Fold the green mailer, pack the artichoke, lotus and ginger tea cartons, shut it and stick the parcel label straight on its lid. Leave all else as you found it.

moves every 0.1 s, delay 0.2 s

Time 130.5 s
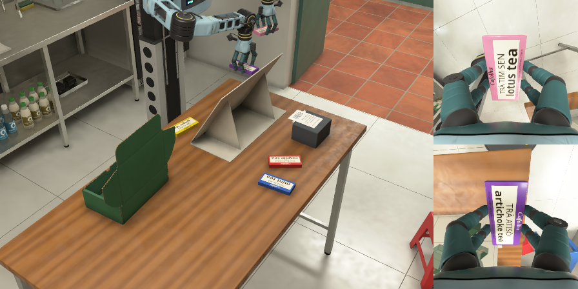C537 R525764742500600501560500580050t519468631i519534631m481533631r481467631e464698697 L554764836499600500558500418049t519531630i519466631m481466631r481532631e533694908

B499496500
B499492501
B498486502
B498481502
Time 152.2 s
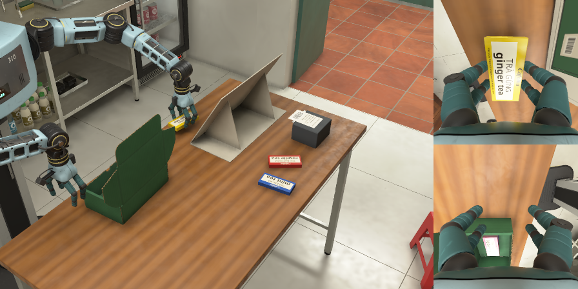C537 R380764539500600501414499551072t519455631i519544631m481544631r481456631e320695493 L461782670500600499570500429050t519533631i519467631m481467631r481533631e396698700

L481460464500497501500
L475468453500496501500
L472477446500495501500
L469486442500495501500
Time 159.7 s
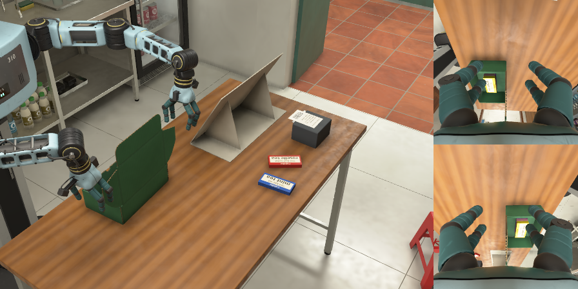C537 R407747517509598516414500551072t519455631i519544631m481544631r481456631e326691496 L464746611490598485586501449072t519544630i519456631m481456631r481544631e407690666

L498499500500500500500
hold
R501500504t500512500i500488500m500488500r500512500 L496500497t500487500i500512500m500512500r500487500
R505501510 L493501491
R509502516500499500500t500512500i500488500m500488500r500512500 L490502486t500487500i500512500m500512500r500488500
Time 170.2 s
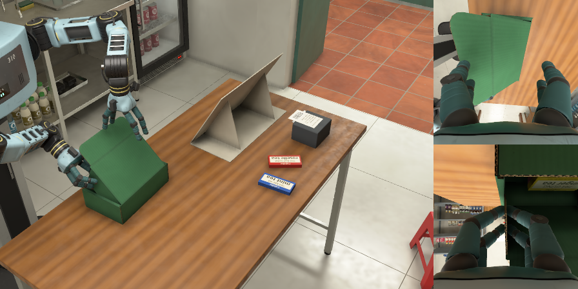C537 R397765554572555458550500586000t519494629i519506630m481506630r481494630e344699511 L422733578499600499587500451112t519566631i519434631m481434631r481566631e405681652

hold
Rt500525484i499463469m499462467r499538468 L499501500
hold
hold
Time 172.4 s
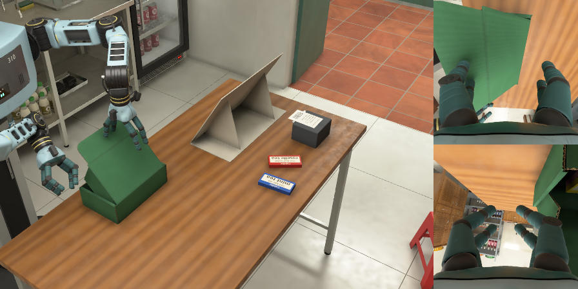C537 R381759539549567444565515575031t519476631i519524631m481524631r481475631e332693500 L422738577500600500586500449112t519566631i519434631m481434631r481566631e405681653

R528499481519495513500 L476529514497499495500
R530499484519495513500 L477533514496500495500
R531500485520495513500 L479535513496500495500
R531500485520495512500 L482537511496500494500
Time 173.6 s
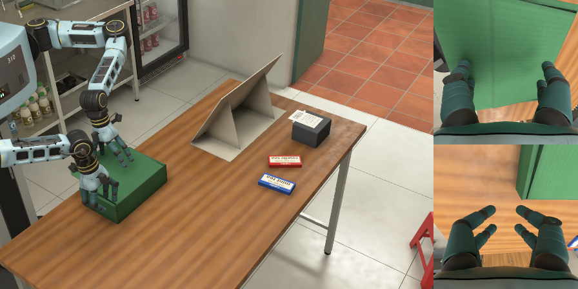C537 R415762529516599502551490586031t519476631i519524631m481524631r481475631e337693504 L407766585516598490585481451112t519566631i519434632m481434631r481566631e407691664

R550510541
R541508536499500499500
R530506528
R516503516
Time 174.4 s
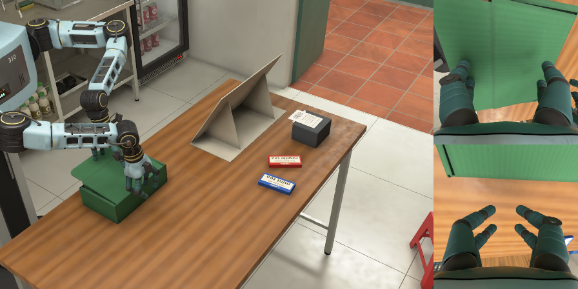C537 R439767547515599504550489586031t519476631i519524631m481524631r481475631e356699532 L407766585516598490585481451112t519566631i519434631m481434631r481566631e407691664

hold
hold
R497499500
R497499499 L499500500
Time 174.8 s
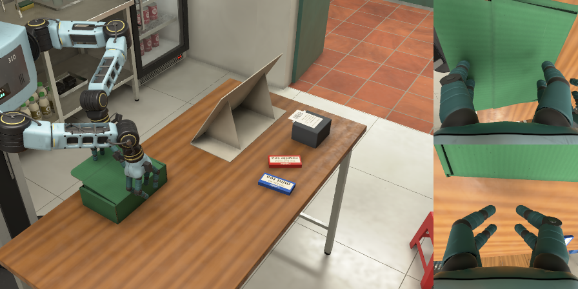C537 R439767547516599503550489586031t519476631i519524631m481524631r481475631e356699532 L407766585516598490585481451112t519566631i519434631m481434631r481566631e407691664

hold
hold
hold
R493508501500502500500t500493500i500506500m500506500r500495500 L499500501
R489516501500503500500t500482500i500518500m500518500r500483500 L499501501
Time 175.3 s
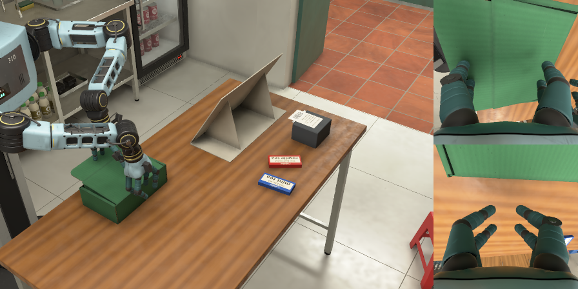C537 R439767547516599503550489586031t519476631i519524631m481524631r481475631e356699531 L407766585516598490585481451112t519566631i519434631m481434631r481566631e407691664

R486522501500504500500t500471500i500529500m500529500r500471500e495506491 L498506502499501497500i500500499
R486522501500504500500t500470500i500531500m500531500r500469500 L495512503497503495500
R487520501500504500500 L494518505495505491500
R488516502 L495523505493505489500m500499500
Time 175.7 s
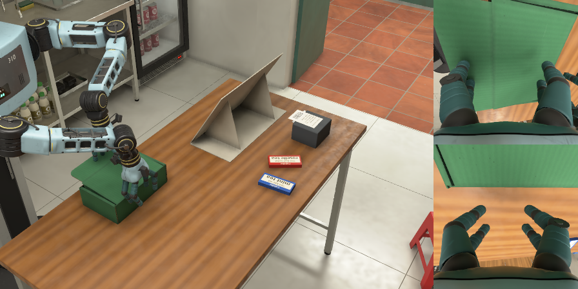C537 R435773547516599502554489584082t519450632i519548632m481548632r481452632e354701528 L406768586518598489584479450112t519566631i519434631m481434631r481566631e407692664

R489511504500502500500 L498523501492504489500
R491507504 L503521498493502490500i500501501
R494505504 L504515497i500503502m500503501
R496504502 L500510501i500503502m500504501r500499500e500502499
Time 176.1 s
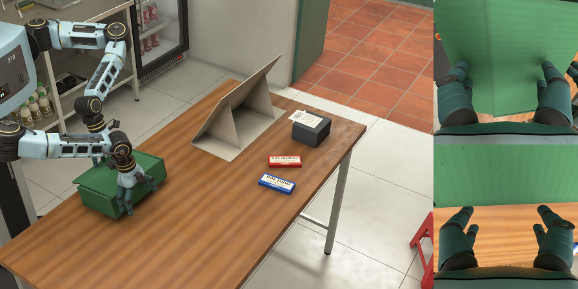C537 R432778548516599502556489582103t519440631i519560631m481559631r481441631e353702525 L406775586528594480578465448112t519566631i519432629m481431630r481567631e407695666

L488507509501500501500i500503502
L477505516503500504500i500503502m500504502r500496501
L474504518504500506500t500497501
L477503516504500505500t500496502i500502501m500503501r500495502
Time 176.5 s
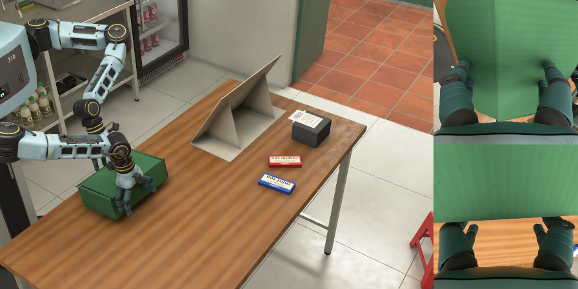C537 R431779549516599502556489582103t519440631i519560631m481559631r481440631e352703525 L403777588529594480578465448112t519569630i519434631m481434631r481569630e407696667

R498499501 L485502510503500504500
L493501505i500500499m500501500
Li500499499m500498499r500498501
hold
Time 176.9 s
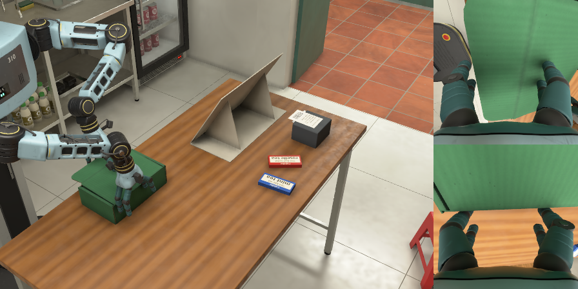C537 R431779549516599502556489582103t519440631i519560631m481559631r481440631e352703525 L397778592524595482579470447112t519567631i519436632m481436632r481566631e407696669

hold
L505495495500501499500t500497501
L512491490499503498500
L517488487497503496500
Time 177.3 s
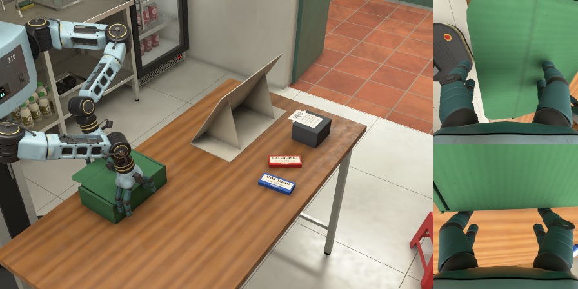C537 R431779549516599502556489582103t519440631i519560631m481559631r481440631e352703525 L397777592524595483579470446112t519566631i519435631m481435631r481566631e407696668

L517489487495502494500t500500499r500501500
L518489487495500494500t500501499
L519488487497499495500t500502499i500504502m500505502
L519486486i500507504m500508504e501490493
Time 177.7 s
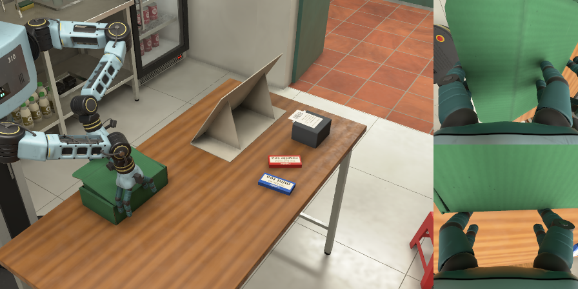C537 R431779548516599501557489581103t519440631i519559631m481559631r481440631e352703525 L403774588528593478576464446112t519564631i519429628m481428628r481566631e407695668

L519484486499500498500i500509504m500509505
L517484487500500500500i500509504m500510505
Ri500502499 L516486488501500501500i500508503m500509504
Rt500500499 L513491491504500506500i500507502m500508503
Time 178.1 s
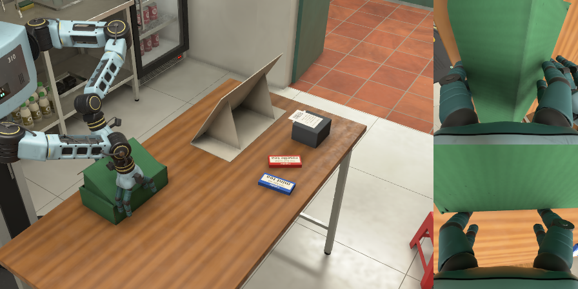C537 R431779548516599502557489581103t519440631i519559631m481559631r481440631e352703525 L409769583530593477575462446112t519566631i519433631m481432630r481566631e407691666

L510496493508500511500i500505502
L507500495511500516500m500506502
Rt500500501i500502500 L506502495513500518500i500502501
Rt500500501 L504501496514500519500i500501500m500504501
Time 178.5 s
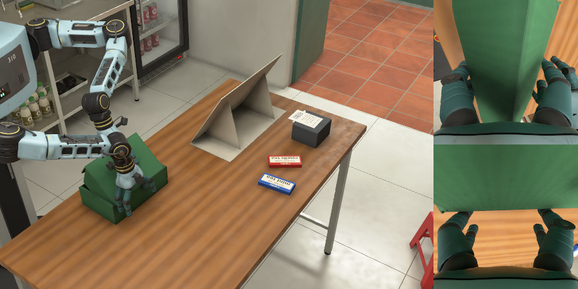C537 R431779549516599502557489582103t519440630i519560631m481559631r481440631e352703525 L413767581519597485579476444112t519566631i519437632m481436632r481566631e407691662

L503499497513500518500m500503501
L501500498511500515500i500500499
L500501499508500511500t500495502m500503501r500495501
L499502500505500507500t500494503i500499500m500503501r500494502
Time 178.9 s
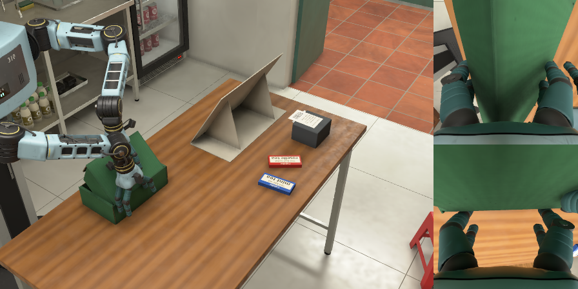C537 R431779549516599502557489582104t519440631i519560631m481559631r481440631e352703525 L414767580499600500581501442112t519570629i519436632m481435632r481570630e406692654

Lt500493503m500503501r500493502
Ri500501499 Lm500503501
Lt500494503m500503501r500495502
Lr500495502
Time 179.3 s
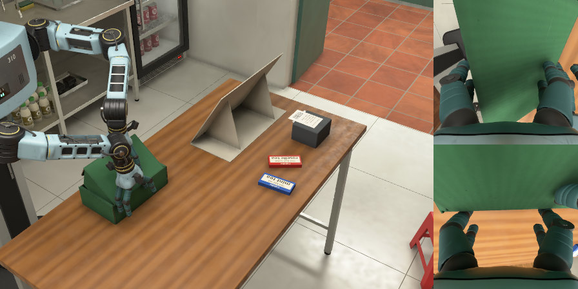C537 R431779549516599502557489582104t519440631i519560631m481559631r481440631e352703525 L414767580494600504581507442112t519567631i519434631m481434631r481567630e406693651

Lt499495502
L499500502502501504500
L499499503504503506500
Lr500497501
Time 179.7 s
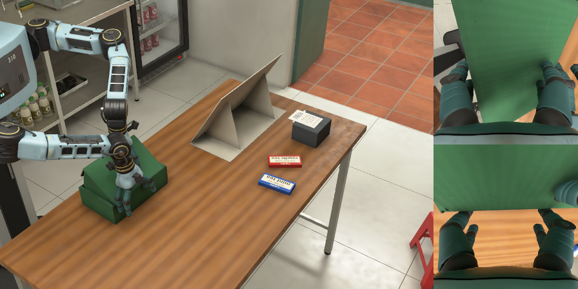C537 R431779549516599502557489582104t519440631i519560631m481559631r481440631e352703525 L414767580493600504581508442112t519565632i519433631m481433631r481565631e405693651

hold
L498500501t500497501
Ri500501500 Lr500498501
L498501501501500501500
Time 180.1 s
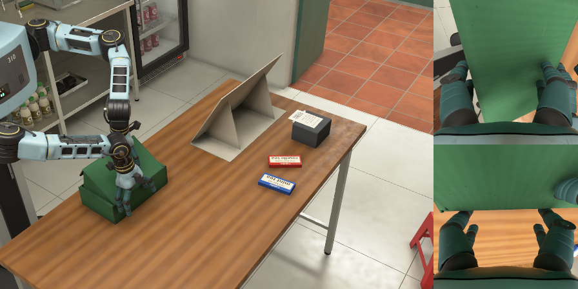C537 R431779549516599502556489582104t519440631i519560631m481559631r481440631e352703525 L414766580489599507579513440112t518565632i519433631m481434631r481565631e405694650

Li500503501
hold
L499500501500500500500t500497501
L501497499496500494500m500505502r500498501
Ri500501500 L503492498491500488500t500498501i500503501
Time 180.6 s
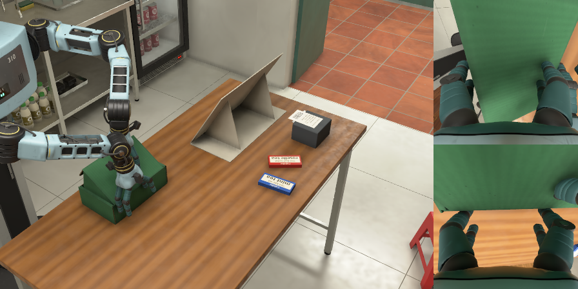C537 R431779549516599502556489582104t519440631i519560631m481559631r481440631e352703525 L414766580489599507579513440112t518565631i519433631m481434631r481566631e405694649

L505489496487500483500t500499500r500499500
L506487496485500482500t500502499i500504501r500502499
L505486496485500481500m500506502
L504486497486500482500t500502499i500505502
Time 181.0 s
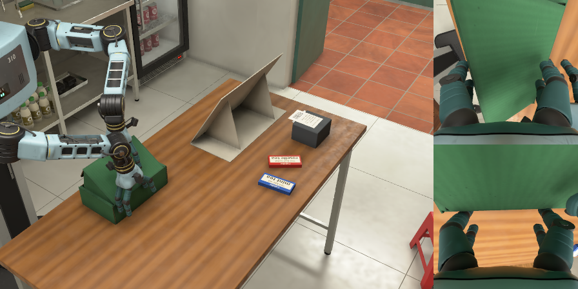C537 R431779549516599502557489582104t519440631i519560631m481559631r481440631e352703525 L416763579506600495580492440112t518564632i519432630m481433631r481564632e406690656

L503489497488500485500
L502492498492500489500t500501500m500507502
L501496499495500494500i500506502
Lm500507502
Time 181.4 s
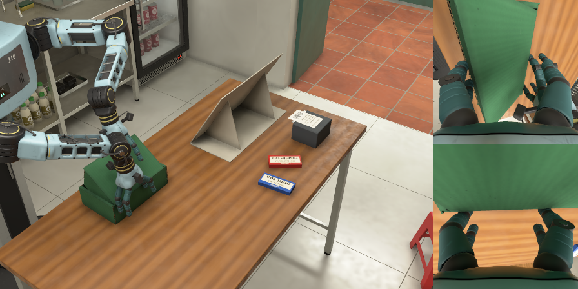C537 R431779549516599502557489582104t519440631i519560631m481559631r481440631e352703525 L418759578524595481576469443112t518566631i519433631m481433631r481566631e407687662

hold
Li500505502
hold
hold
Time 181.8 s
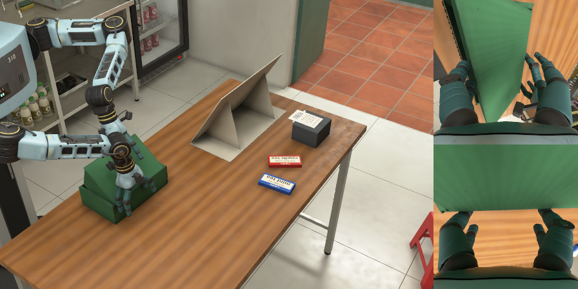C537 R431779549516599502557489582104t519440631i519560631m481559631r481440631e352703525 L418759578526594479575467443112t518566631i519434631m481435631r481566631e407687663

L499507500500499499500m500505502
L498514501500498499500
L497520502e500506495
L496520502
L496517502m500505502
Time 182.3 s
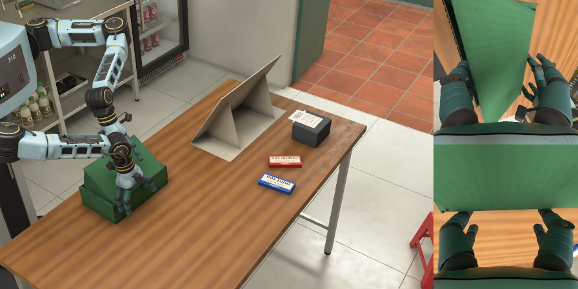C537 R431779549516599502557489582104t519440631i519560631m481559631r481440631e352703525 L417763578526594480576467444112t518566631i519435631m481434631r481566631e407688662

L496512502
L495507503500499501500i500503501m500504502
L493502505502499503500
L487498510506500508500i500502501
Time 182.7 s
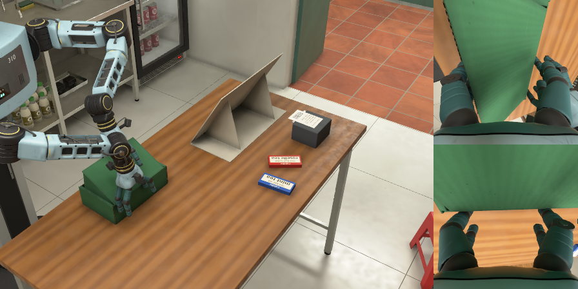C537 R431779549516599502557489582104t519440631i519560631m481559631r481440631e352703525 L416767579526594480576467444112t518566631i519436632m481436632r481566631e407690662

L482495514510500513500i500501501m500502501
R498499500 L479492516512500517500i500499500
R499496498i500499500 L479491515513500518500i500497499m500497499
R500485490500499500500 L482497512512500517500
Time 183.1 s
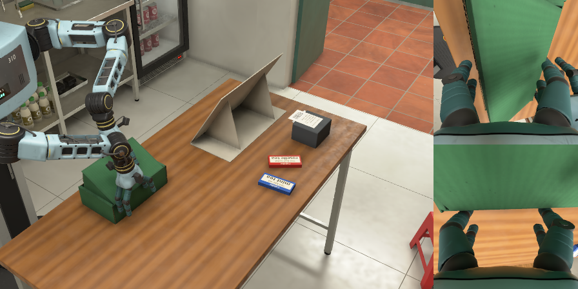C537 R431779549516599502556489582105t519440631i519561631m481559631r481440631e352703525 L410766583513599489580483442112t518566631i519437632m481438633r481566631e407689662

R500473482500497500500 L486504509511501515500m500497498
R496467477500491501500 L490511506510501513500m500498499
R490468477499485501500 L492516505509500512500
R486471479498480502500 L494517503507500509500
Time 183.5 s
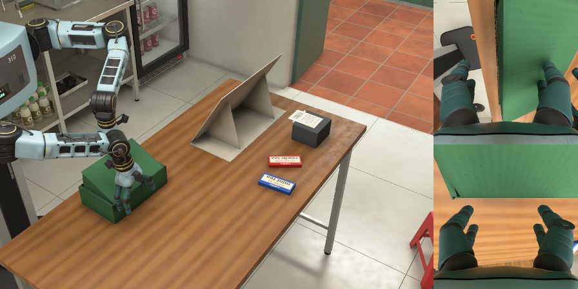C537 R431772544516599502553490584103t519440631i519560631m481559631r481440631e351699521 L405767587495600503580506441112t518568631i519434632m481435631r481567630e407691659

R483475482498477502500 L496516502505500506500t500497501r500498501
R480478485498476502500e488488482
R476483487498476502500e485489481 L499503501501500502500
R472487489498476502500e483489480 L499485501t500497501r500497501
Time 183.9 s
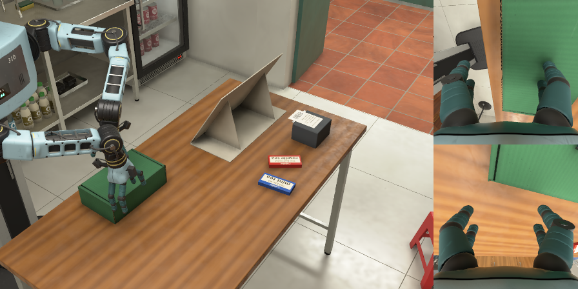C537 R426763537513599504530492595103t519440631i519560631m481559631r481440631e346695513 L404772588486599509580516442112t518567631i519434632m481434631r481567630e406695656

R469490491498476502500 L499468501501500501500
R466493493498476503500 L499460501r500499501
R465494494498476503500 L499462501t500501500
R464495495498476503500 L500476501r500501500
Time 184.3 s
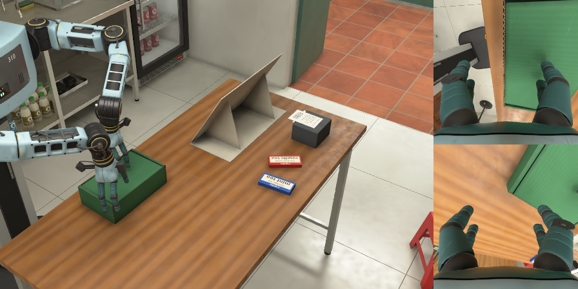C537 R416759534510599505501495600103t519440631i519560631m481559631r481440631e339691505 L404764588486598510579517442112t519565631i519434632m481434631r481565631e406691657

R465495495498476502500 L500488501
R465495495498476502500
R465495494498476502500
R465495495498477503500
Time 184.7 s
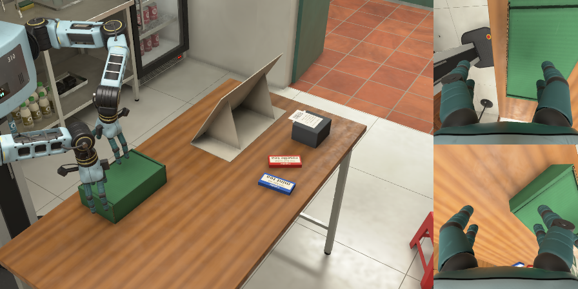C537 R404757531507600504472498596103t519440631i519560631m481560631r481440631e330690499 L404757588485598510579518442112t519566631i519434632m481434631r481566631e406688657

R468496496498479503500
R478497498499486502500
hold
hold
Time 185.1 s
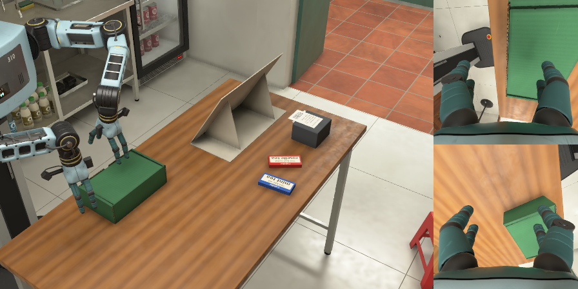C537 R393756529504600504449499586103t519440631i519560631m481560631r481440631e322689494 L404757588485598510579518442112t519566631i519434632m481434631r481566631e406688657

hold
hold
hold
hold
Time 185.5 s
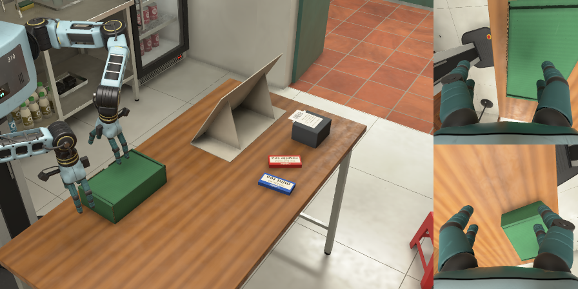C537 R392756529503600504448499585103t519440631i519560631m481560631r481440631e322689494 L404757588485598510579518442112t519566631i519434632m481434631r481566631e406688657

hold
R500500501
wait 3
R496499495499493500500t500511500i500488500m500488500r500512500 L507491506493503496500t500488500i500511500m500512500r500488500
R493500488499488500500 L515483511486507493500
R490500484499484500500t500511500i500489500m500489500r500512500e490497496 L521477515482509490500t500490499i500510499m500511499
R489500484499483500500t500510500i500489500m500489500r500511500 L523476517481509490500t500490499i500509499m500510499r500491499
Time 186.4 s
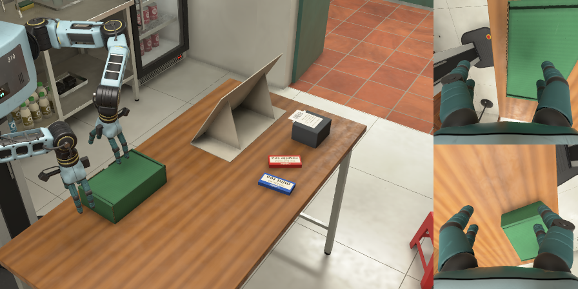C537 R392756528503600503444499583093t519445632i519555631m481555631r481445631e321689493 L405756588488599506579513440105t519560632i519439632m481439632r481561632e407687663

R490500483499482500500t500511500i500489500m500489500r500512500 L523477517481509490500t500489499i500510499m500511499r500490499e493494550
R490500483499483501500t500511500i500489500m500489500r500512500 L524477517481510490500t500488500i500511500m500512500r500490500e490495550
R490501482499483501500t500511500i500489500m500489500r500512500 L524477516481510490500t500488500i500512500m500512500r500489500e488498546
R489501482499483501500t500511500i500488500m500489500r500512500 L523477516481510490500t500487500i500512500m500513500r500488500e485503547
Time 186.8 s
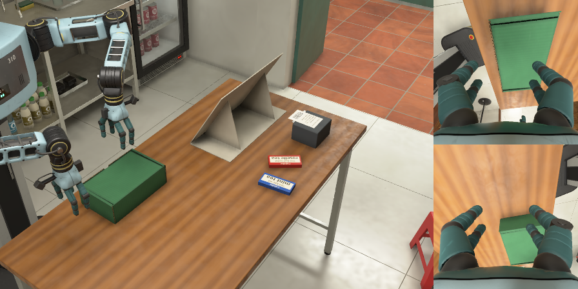C537 R389756522503600503428500570067t519459632i519542631m481542631r481458631e316689492 L414748594500599484571489431079t519546631i519451631m481452631r481549631e405685680

R489500482499483500500t500512500i500488500m500488500r500512500 L523477516481509490500t500488500i500512500m500512500r500489500e483505544
R489500483499483500500t500512500i500488500m500488500r500512500 L523477517481509490500t500488500i500512500m500512500r500489500e481509542
R490500483499483500500t500513500i500487500m500487500r500513500 L524477516481509489500t500488500i500512500m500512500r500488500e480509538
R490501483498483500500t500512500i500487500m500487500r500513500 L524478516481509489500t500490500i500512500m500512500r500488500
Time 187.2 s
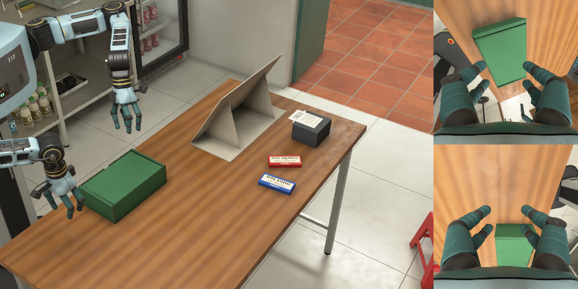C537 R385756515501600503415499553041t519472632i519529631m481530632r481472631e312689490 L423740599508592461560464429051t519532631i519464631m481466631r481536631e399686696

R490501482498483500500t500507500i500494500m500494500r500506500 L524478516481509489500t500495500i500511500m500505500r500488500
R490500482499483500500t500504499i500494499m500494499r500505499 L523478516480510490500t500497500i500505500m500505500r500494500
R490500482499483500500t500506498i500492497m500491497r500508497 L523478516480510490500t500499500m500501500r500498500
R490500484499483500500t500501500i500497500m500497500r500502500 L524478516480509490500t500494499i500507498m500509498r500493498
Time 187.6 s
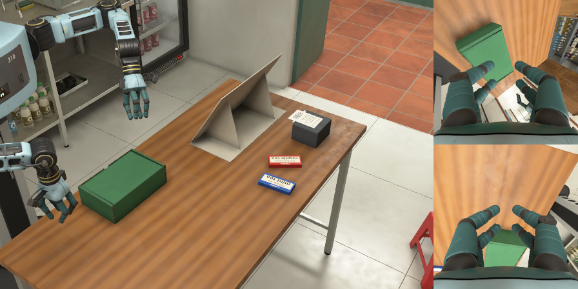C537 R382757509501600501406500534016t519485632i519517632m481518632r481484631e308689489 L431732604514578440546441433028t519521631i519477631m481477631r481523631e391689708

R493500489499488500500m500499500 L524478516481509489500t500499500i500501500m500501500r500498500
R496500495 L525478515481509489500t500501500i500501500m500501500
Rt500499500 L525478515481509489500
L525478515480509490500
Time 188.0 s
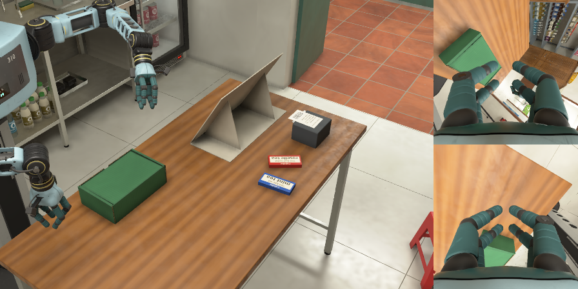C537 R379757504500600501401500517011t519486631i519514631m481514631r481487631e305689488 L440723609514560421530422445021t519518631i519481631m481481630r481519631e386692714

L524479515480509490500
L523479515480510489500
L522480513481509490500
L519482511484508491500
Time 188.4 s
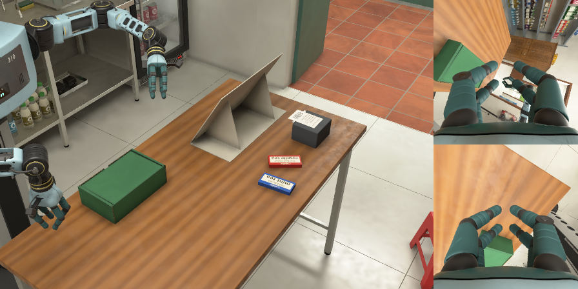C537 R379757504500600501401500516012t519486631i519514631m481514631r481486631e305689488 L449715614510539408514408463024t519520631i519480631m481480631r481520631e385695714

L512488507489505494500
hold
hold
L498499500
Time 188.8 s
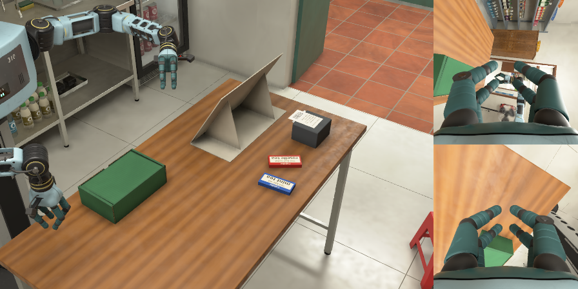C537 R379757504500600501401500516012t519486631i519514631m481514631r481486631e305689488 L456710617505521402502402479024t519520631i519480631m481480631r481520631e387697712

hold
hold
B501503499
B504509498
B506516497
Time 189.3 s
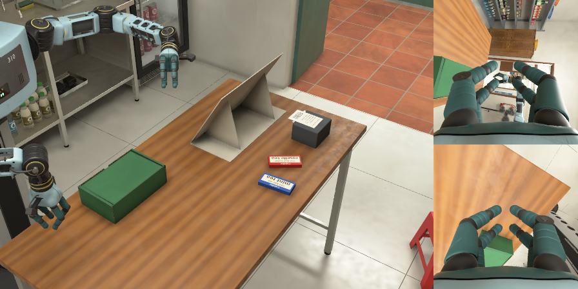C537 R379757504500600501401500517012t519486631i519514631m481514631r481486631e305689489 L456709617505521402502402480024t519520631i519480631m481480631r481520631e388697712

R501499502 B509522495
B511528493
B514534492
B516539491
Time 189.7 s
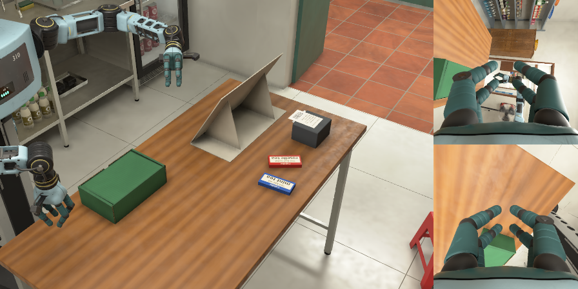C537 R383757508500600501402500518012t519486631i519514631m481514631r481486631e310689495 L461709621504521402502402479024t519520631i519480631m481480631r481520631e396697718

B518544490
B520549489
B522553488
B523557487
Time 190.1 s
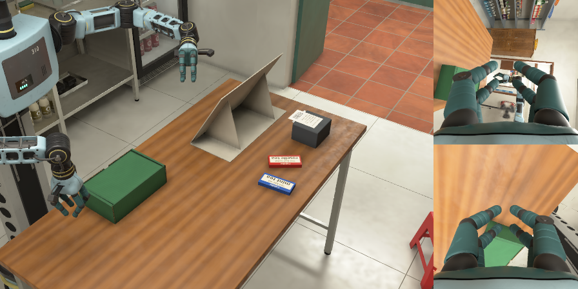C537 R394757519500600501402500521012t519486631i519514631m481514631r481486631e321689509 L475709629501521402501402479024t519520631i519480631m481480631r481520631e414697729

B525560486
B526563485
B527565485
B527566485
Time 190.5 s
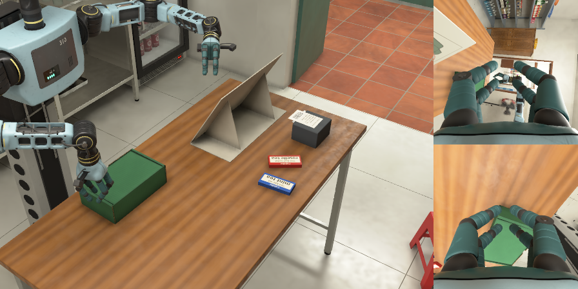C537 R409757535500600501403500524012t519486631i519514631m481514631r481486631e336689528 L495709642497521402500402479024t519520631i519480631m481480631r481520631e438697743

B528567485
B528568484
B528567484
B527566485
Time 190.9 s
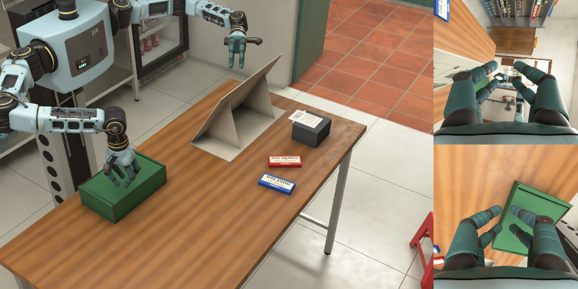C537 R428757552500600500404500529012t519486631i519514631m481514631r481486631e355689548 L518709654493521402499402479024t519520631i519480631m481480631r481520631e467697759

B526565486
B526563486
B525559486
B523556487
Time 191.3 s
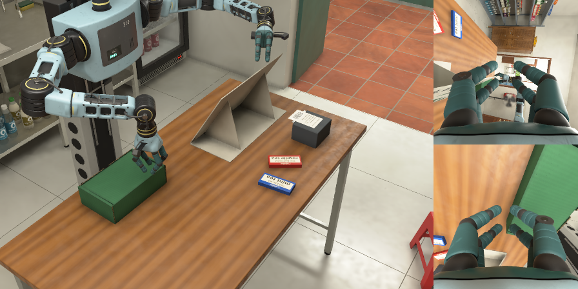C537 R447757567500600500406500533012t519486631i519514631m481514631r481486631e373689567 L542709666488521403498402479024t519520631i519480631m481480631r481520631e495697772

B521552488
B520548489
B518543490
B515539491
